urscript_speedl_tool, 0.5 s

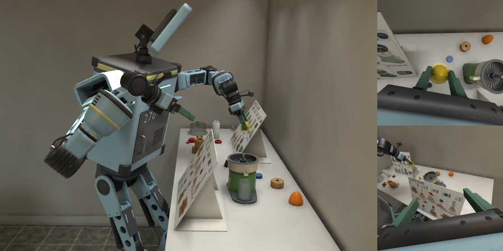R -23 290 1217, 69 56 45, 55 0 -83, 110. L 285 475 1745, 42 90 -14, -30 -1 -95, 40. Base. Camera 714, 0 26 96, 100 -1 0

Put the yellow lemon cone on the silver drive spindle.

speedl(in_tool([0.000, 0.000, 0.000, 0.00, 0.00, 0.00]), a=5) # right
rq_move(0) # right
speedl(in_tool([0.000, 0.000, 0.000, 0.00, 0.00, 0.00]), a=5) # left
rq_move(252) # left
set_base([0.077, -0.122, -0.037])
